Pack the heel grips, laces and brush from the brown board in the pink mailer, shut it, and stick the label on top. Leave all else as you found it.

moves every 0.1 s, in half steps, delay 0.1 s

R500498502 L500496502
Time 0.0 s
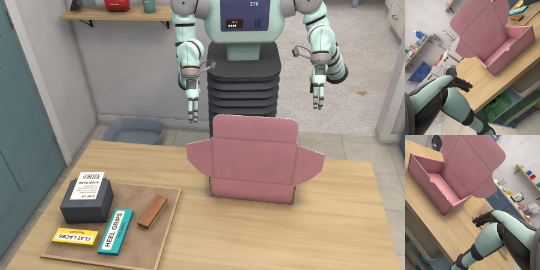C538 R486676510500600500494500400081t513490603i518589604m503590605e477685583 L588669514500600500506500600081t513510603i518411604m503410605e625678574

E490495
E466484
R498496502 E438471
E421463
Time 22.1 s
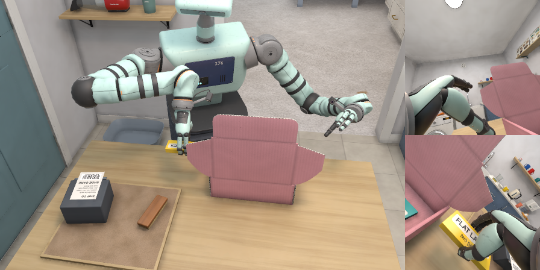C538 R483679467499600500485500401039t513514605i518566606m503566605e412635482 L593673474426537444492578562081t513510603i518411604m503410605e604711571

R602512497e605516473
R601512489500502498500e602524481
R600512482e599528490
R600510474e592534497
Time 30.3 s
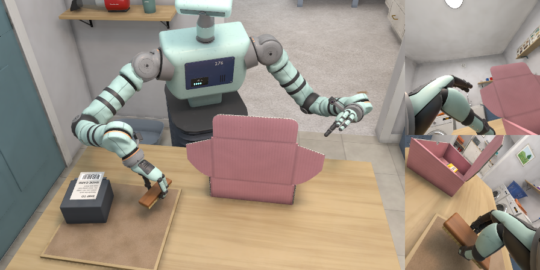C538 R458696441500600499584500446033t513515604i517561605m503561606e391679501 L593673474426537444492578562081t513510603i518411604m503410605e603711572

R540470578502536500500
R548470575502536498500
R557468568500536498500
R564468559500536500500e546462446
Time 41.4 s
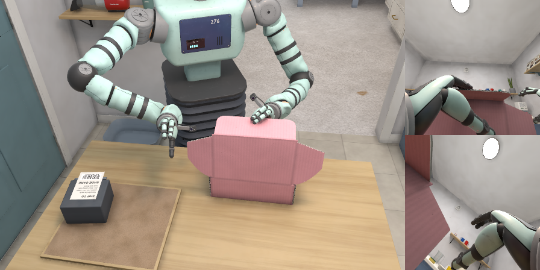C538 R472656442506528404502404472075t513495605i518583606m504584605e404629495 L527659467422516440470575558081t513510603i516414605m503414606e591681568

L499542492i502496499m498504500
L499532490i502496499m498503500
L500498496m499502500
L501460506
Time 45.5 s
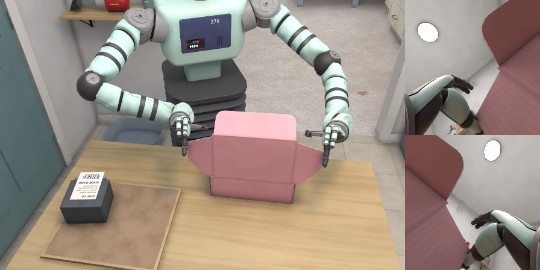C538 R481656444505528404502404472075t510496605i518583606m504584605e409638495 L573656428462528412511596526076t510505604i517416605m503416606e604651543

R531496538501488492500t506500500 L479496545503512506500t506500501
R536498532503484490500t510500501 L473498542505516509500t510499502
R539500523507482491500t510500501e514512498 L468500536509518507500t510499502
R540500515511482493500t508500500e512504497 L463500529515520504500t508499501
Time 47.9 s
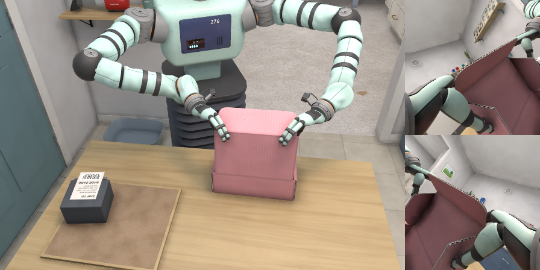C538 R508663457543576452523439424075t514496605i518583606m504584605e413617490 L553662449444577469548561564074t514503605i517416605m503416606e611613538

R509516543484500502500 L505514544484500504500
R508516547482500502500 L508516545482500504500t501500500
R508518545480502502500t501500501i500499500e524548499 L506518546480500504500t501500500i500501500
R507522543480502502500e526548501 L505522544480500504500t500498500i500504501m500501500
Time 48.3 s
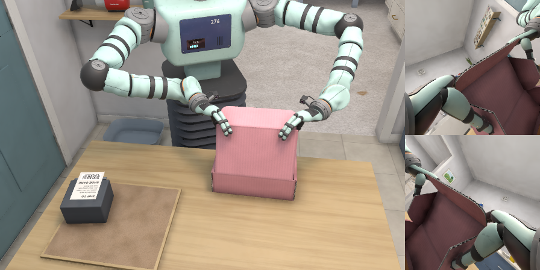C538 R510666466541571443525431432076t514495605i518585605m504584605e417626490 L555666458442571460546569555076t514504605i518415605m503416606e617621547

R505528542480500504500i499498500e523552505 L507526541480500504500t500493501i500507501m500503500
R505532540480500502500t501501500e521554507 L507530539480500504500t500490502i500509502m500504500
R502534536480500502500 L504534536482500504500t501493501i500506501m500502500
R502534532482500502500 L506536530482500504500t501497501m500501500e498540518
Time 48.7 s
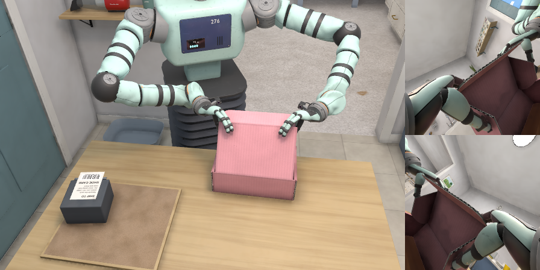C538 R511672474540563433526422443076t513495605i517584605m504584605e422636490 L556672466440563450544578545068t512500606i518420606m503419606e621632557

R499532526484500502500t501501500 L507534523484502502500t502501500i500502500e496534513
R495526521486500502500 L508530517488500501500t502503499i499500500m500499500e495532511
R492520515490500501500 L508524513490500501500t502503499i500499500
R493512509t501500500i501500500 L505512507t502503499i500499500
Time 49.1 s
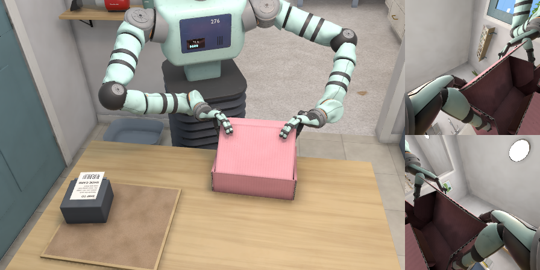C538 R511679479538556426528417452075t513495604i517583605m504584605e425646493 L558679471439556444543583536068t512500606i517420606m503419606e621639561

L500502504
Lt501502500m500499500
hold
Rt500500501 Li500499500
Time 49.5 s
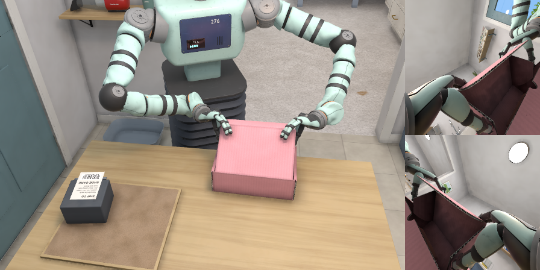C538 R510680480538555426528417453076t513495604i518583605m504584605e424647494 L559680471439555443543583535072t513503605i517419606m503418606e621641562

hold
R498496502 Lt501500500
Li500501500
Lt501499500
hold
Rt501501500 Lt501500500
hold
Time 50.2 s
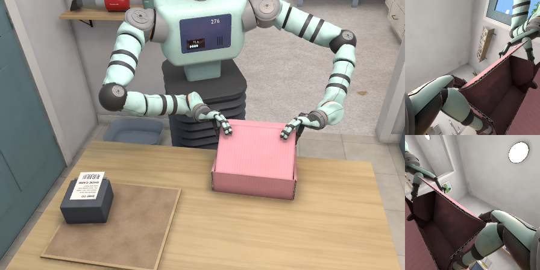C538 R510680480538555426528417453076t512495605i518583605m504584605e424647494 L559680471439555443543583535073t512504605i518418605m503418606e621641562

L510490497504496500500
L529476490512492499500
L539454487520488498500t500491501i500506501m500503500
L535426488526484495500t501477501i500515501m500508500
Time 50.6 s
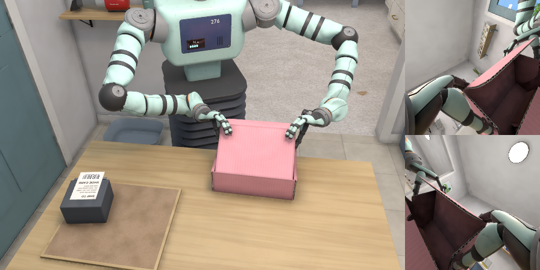C538 R510680480538555426528417453076t512495605i518584605m504584605e424647494 L563677469441559445542581542073t513504605i517418605m503418606e622638562

L524412497528482495500t501464498i500523500m500512499
Ri499500500 L511414511530482494500t500506499i500497499m500501500
L490432519530482494500t499512499i500494499m500502500
L460458521530482494500t499511499i500496499m500504500
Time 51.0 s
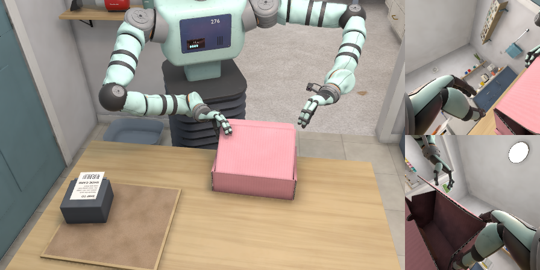C538 R510680480538555426528417453076t512495605i518584605m504584605e424647494 L568660470451573452538567563045t513486606i518431606m503426605e626620566

Rt501500500 L430482521530484494500t500487497i500511498m500505499
L412500519529484492500t502470494i500521497m500508499
L408510519529482492500t500504499i500499500m500501500
Ri501500501 L412516519527482493500t500510501i500493501m500501501
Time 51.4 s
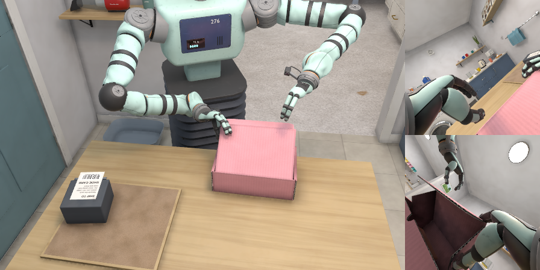C538 R510680480538555426528417453076t512495605i517584605m504584605e424647494 L553658474460585464531549582026t513475603i518442604m503432605e626620565

R486488502504500498500t502494499i501504500m500505500 L422524520525484493500m500498501
R466474500514498496500t502492498i501505498m500506500 L438538522524486495500
R459470479523496493500t502492498i500504498e448438490 L458544519520488496500t500502500
R467480444529496490500t500498499e456416487 L478542515516490496500
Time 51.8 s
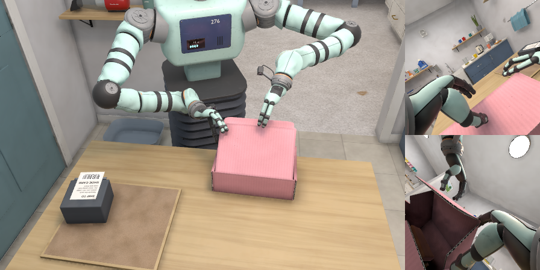C538 R506677479540560431527420447081t514490603i518588605m503589605e420644493 L538666479467592477522531592046t513489605i518432605m503431606e620630554

R476488418531496490500t499501500i500503499e455420493 L491530509510494497500t500501500
R481488412531496492500i500502499e456434501 L499514504t500501500
R481488412531496492500 Lm500501500
R481488412531496490500e467452508
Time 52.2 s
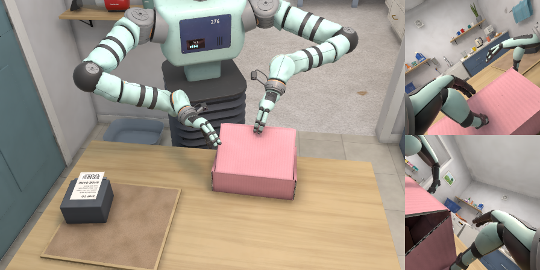C538 R501675462547571448524433430081t513489603i518589604m503590605e410628492 L536671480469593481519525595048t513491605i518431605m504430606e617634551

R494494418531496490500e486470504 Lm500502500
R515504430527496493500e517482492
R541514441521496493500e548494480
R564524450520496496500e568510476 L500498502m500502499
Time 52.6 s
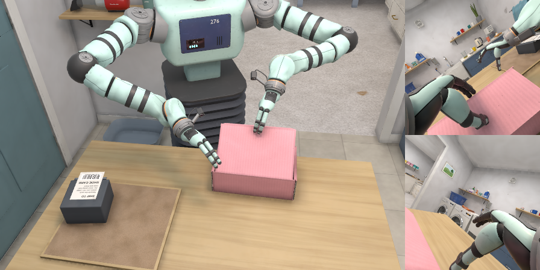C538 R502676445553577465522448418081t513489603i518589604m503590605e408620492 L536671480470593481519526595048t513491605i518431605m504430606e617634551

R577528454518496496500e582520476 Lt500499500
R581528456516498496500
R576528462514498496500
R567528474514500496500 Lt499498500
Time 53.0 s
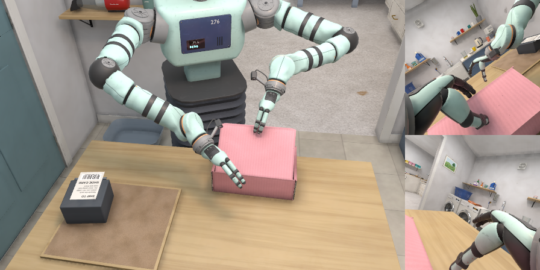C538 R518683434557579478523459412081t513489603i518589604m503590605e424623487 L536671480470593481519525595048t513491605i518431605m504431605e617634551

R551524490508500497500 L498498502494500501500
R531518504502500500500 L498502502486500502500
R518514512 L499504504480500504500
R512512515 L499504504478500505500m499501501
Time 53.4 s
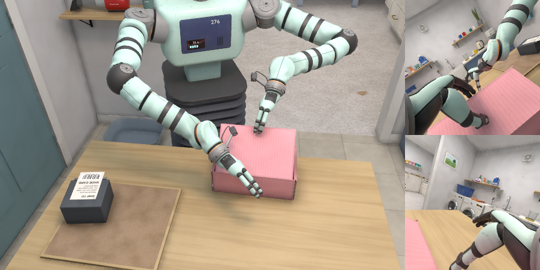C538 R528688432558579482523463410081t513489603i518589604m503590605e436628487 L536672480469592475519532593047t513491605i518431605m504431605e618636552

R510508513e507522505 L498508502474500505500
L498512498467500506500
L497514494468500506500e488560534
R498500502 L497514488480500504500m501500500
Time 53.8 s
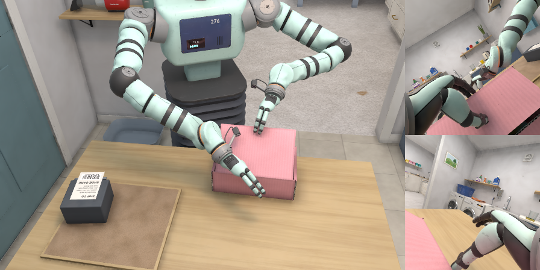C538 R530690434558579482523463410081t513490603i518589604m503590605e437631487 L536674480465583457517551584046t513490605i518431605m503432606e617647560

L496512482496498500500m501499500
L493512479510498497500
Rt501498499 L494508481514500498500
L497502490508500499500
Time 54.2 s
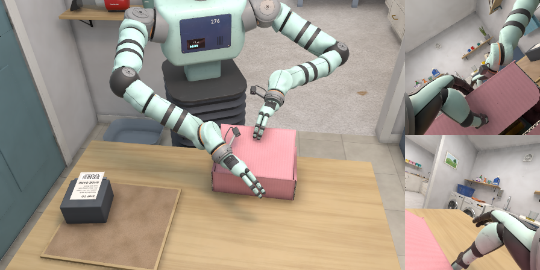C538 R530690434558579482523463410081t512491603i518589604m503590605e437632487 L535676476465583457517551584046t513490605i518431605m504431606e615650559

hold
Rt501497499
hold
R498496502t501496498 L498502500496500500500t498498499
Rt501495497 L496510502492502501500
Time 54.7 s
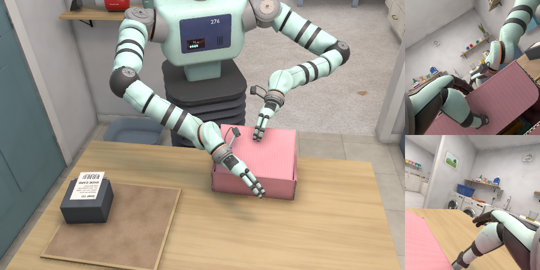C538 R530690434558579482523463410081t512491603i518589604m503590605e437632487 L535676475465584459517549586047t513491605i518431605m504431606e615649557

Rt501493497 L497516506488502501500
Rt502494497 L499518510484500504500
Rt502495498 L499516512484500504500
L500516514484500502500t499498501
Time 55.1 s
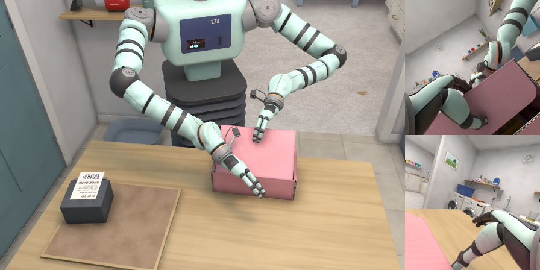C538 R530690434558579482523463410081t512490603i518589604m503590605e437632487 L535679476464580453517556581047t512491604i518431605m504430606e614655561

R496494500t502495498 L499512512492500501500t499501501i500497500m500498499
R494490499 L501502510506500499500
R491488495t502496498 L501496508516500496500t499502500
R489488493 L499494506518500496500t500501500
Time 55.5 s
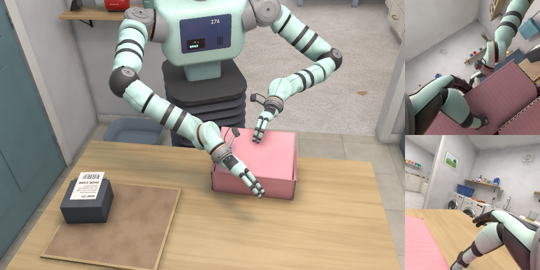C538 R529689434558579482523463410081t512488602i518589604m503590605e437631487 L536682478463578450516559579051t512492604i518429605m504428605e613659566

R479478495t501499500 L499496506522500495500t500503500i500498500m499498500
R463458496t499502502 L501498510528500495500i500498500
R444446503t499503502 L502504514528500495500t501505500i500496500m499497500
R431444515t499503502e434448504 L500510516524500495500i500497500e505462475
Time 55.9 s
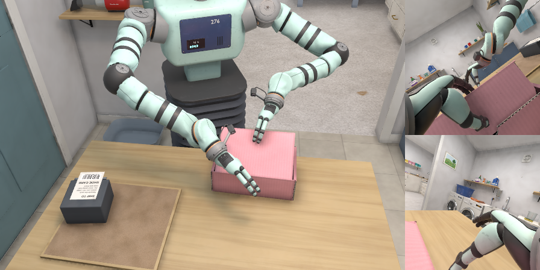C538 R525684432558579482523463410081t514486601i518589604m503590605e432627487 L536682480466587464518544588057t512495604i518426605m503424605e616650560

R425448525e425450511 L500514516518500496500t501504500i500495500m500498500
R422458536e422458518 L502520514510500497500t500503500i500498500m500500501
R429468543 L501522512504500500500
R439478544 L501522510m500503501
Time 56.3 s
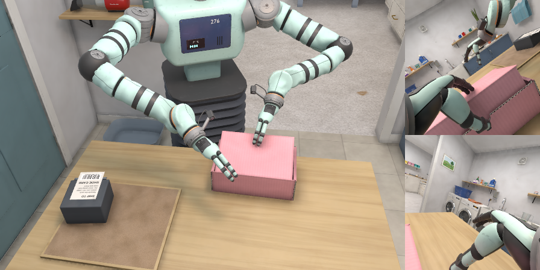C538 R509674437558579481522462410081t513489603i518589604m503590605e415617489 L537685483469592475519532593067t513499604i518421605m503418605e617645557

R460488531 L501522506502500500500m500505501
R482494514 L500518504m500506500
L500514504m501507500
L500512504m501507500
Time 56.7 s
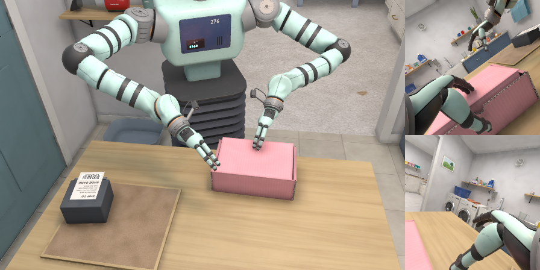C538 R500671443558579482522463410081t513489603i518589604m503590605e405614493 L537690485469592476519531593068t512500604i518421605m503417605e616648559

L500508504m500507500
hold
L498498502
hold
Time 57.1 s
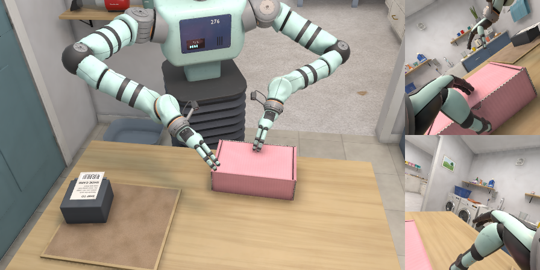C538 R500671443558579482523463410081t513489603i518589604m503590605e405614493 L537692485469592476519531593066t512500604i518421605m504422605e616649559

hold
R465502512498502500500 L510468497500504498500
R428504523496504502500t500503501i500493502m500497500 L525442491497508494500t500497500i500503500m500505500
R409506529489510507500t500508501i500487501m500492500e434500540 L546446482497510490500t500491500i500508500m500507500
R403508532481518510500t500512501i500485501m500488500e439502542 L567464472497514488500t500488500i500512500m500511500
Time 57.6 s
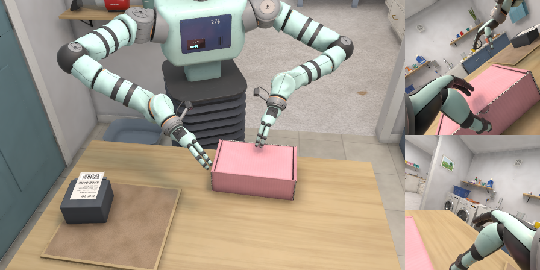C538 R492672445557580480522462410081t513490603i518588604m503589605e399614497 L540686484470592476522531592064t512500604i518422605m503425605e618643558

R401508532477520513500t500512500i500488500m500488500e441506546 L580474466495516489500t500488500i500512500m500512500
R403510530475520513500t500512500i500489500m500488500e445508547 L584482465495516489500t500489500i500511500m500505500
R403510530475522513500t499512500i500488500m500488500e451506546 L586482465495516489500t500497500i500505500m500504500
R405510532477522513500t500513500i500488500m500488500 L580482466497516488500t500497500i500504500m500502500
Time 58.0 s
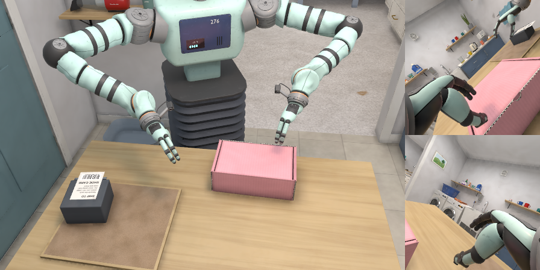C538 R470674451546579460513449415057t513504604i518571605m504575605e385615507 L556681476475594476536532588038t513486605i518436605m503437605e623625560

R419508528481518510500t500512500i500495500m500488500 L567484472497514488500t500501500i500501500m500501500
R430506521485514510500t500509500i500496500m500495500 L555484475495510491500t501491499i500507499m500503500
R436506520485514510500t500503500i500498500m500495500 L554484477495508491500t500498500i500501500m500501500e453398447
R428508523483516510500i500499500m500499500 L558486477497508490500t500494499i500504499m500502499e456426457
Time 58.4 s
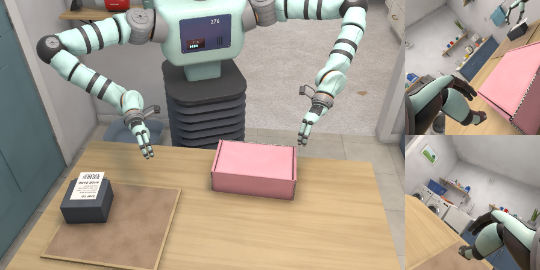C538 R452676457533576443507438422031t513517605i518561605m504562605e377616517 L572678469479595475547532582032t513484604i518440605m503439605e619603553

R415510527479518511500t500503499i500496499m500497499 L558490479501506494500t500501500i500497500m500499500e468462466
R407510530477520513500t500502500i500499500m500498500 L541494489501504496500
R405510530477522513500t500505499i500496499 L516498498
R403510530475522513500t500499500i500501500m500500501
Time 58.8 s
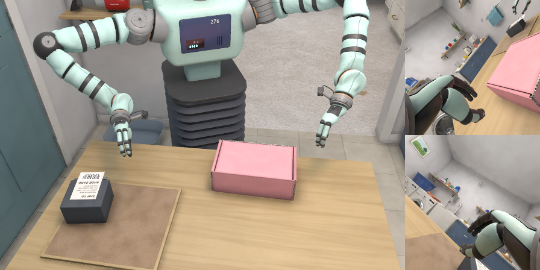C538 R434678462518568429503428431026t513520604i518557605m504559605e372616525 L583676464482595474552531579028t513480604i518440605m503440605e613593547

R403512530475522513500t500499500e489510522 Lt500501500
R410512525483516510500e487506528
R424508521493508505500e478504549 Le500502498
R449504514e483504542
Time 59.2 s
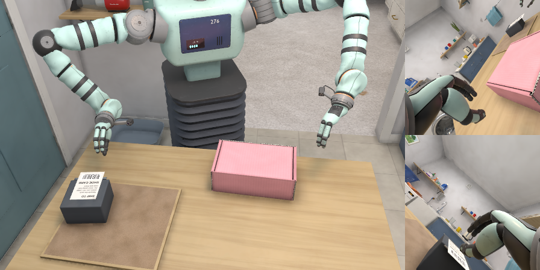C538 R412680467502557418500418443026t513520604i518558605m504559606e368617532 L583676464483595474552531579030t513481604i518439605m503439605e613593546

R479498509m500500499e492500519 L500496504
hold
hold
hold
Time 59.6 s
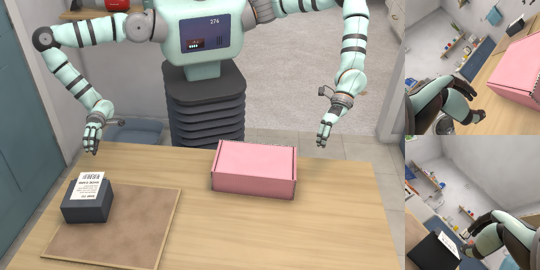C538 R406681469501556417500417444026t513520604i518558605m504559605e366617538 L583676464483595474552531579030t513482604i518439605m503439605e613593546

hold
hold
hold
hold
R502498502
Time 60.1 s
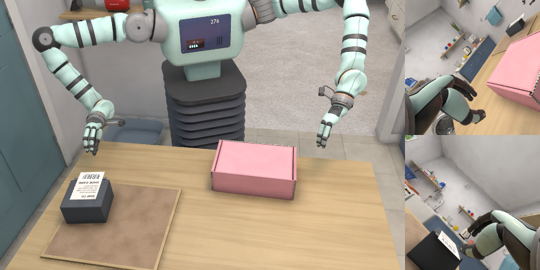C538 R406681469500556417500417444026t513520604i518558605m504559605e366617538 L583676464483595474552531579030t513482604i518439605m503439605e613593546

hold
hold
R500514486
R500530470
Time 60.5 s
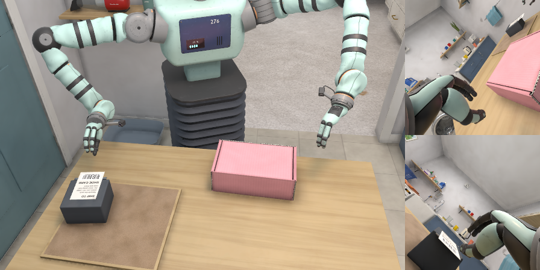C538 R406682469500556417500417444026t513520604i518558605m504559605e366617538 L583676464483595474552531579030t513482604i518439605m503439605e613593546

R502536464
R500534464
R500526468
R501516472
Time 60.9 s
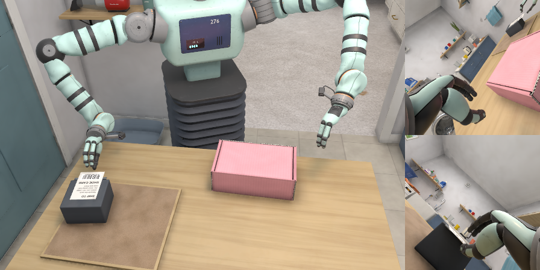C538 R406690460500556417500417444026t513520604i518558605m504559605e367625534 L583676464483595474552531580030t513482604i518439605m503439605e613593546

R501506474
R501500478t500502500i500499500m500498500
R501496488t500504500i500496500m500496500
R500494496
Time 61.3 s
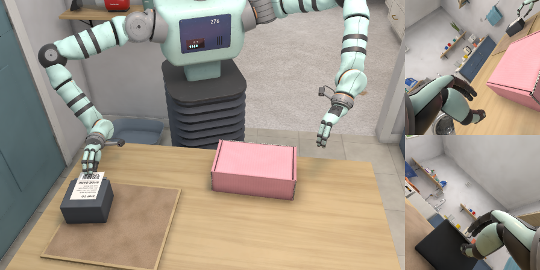C538 R406692454500556417500417444025t513521604i518558605m504558605e369629531 L583676464483595474552531579030t513482604i518439605m503439605e613593547

R500492500t500504500i500496500m500496500
R500492502t500503500i500496500m500496500
R500492500t500503500i500496500m500496500
R502492500t500503500i500496500m500496500
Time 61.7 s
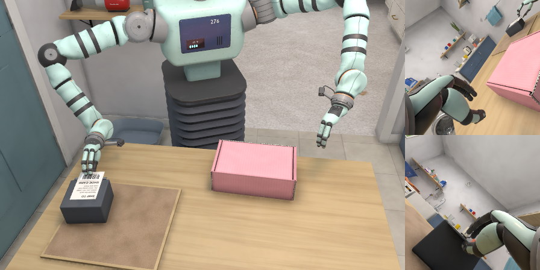C538 R406691454500556417500417444015t513525604i518553605m504553605e369628531 L583676464483595474552531579030t513482604i518439605m503439605e613593547

Rt500503500i500496500m500496500
R500496502t500504500i500496500m500496500
Ri500496500m500496500
R500496502t500504500i500496500m500496500
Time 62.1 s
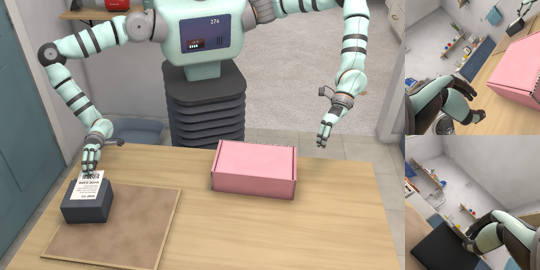C538 R406691454500556417500417444007t513529604i518548605m504548605e369628531 L583676464483595474552531579030t513482604i518439605m503439605e613593546

Rt500504500i500496500m500496500
Rt500504500i500495500m500495500
Rt500504500
Rt500501500i500499500m500500499e497512510
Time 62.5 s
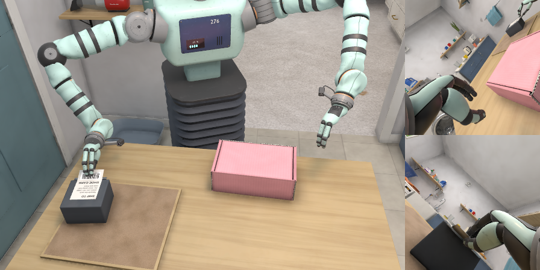C538 R406690454500556417500417444000t513532605i518544606m504544605e369628531 L583676464483595474552531579030t513482604i518439605m503439605e613593547

Rt500505498i499497498m500500499e491524527
Rt501510496i499495497m500498498e489532538
Rt501511496i499494497e491536539
Ri500493497m500496498e493540543
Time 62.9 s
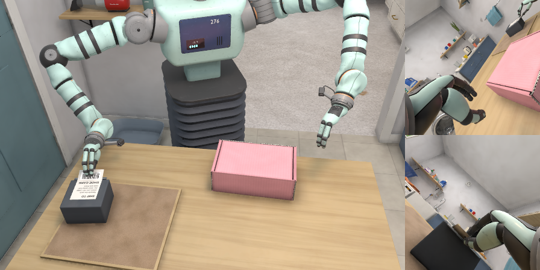C538 R406691453500557418500418443000t513534604i517544605m504544605e367632536 L583676464483595474552531579030t513482604i518439605m503439605e613593546

Rt501509497e496544547
Rm500497499e498550551
Re502554552
Re508558551
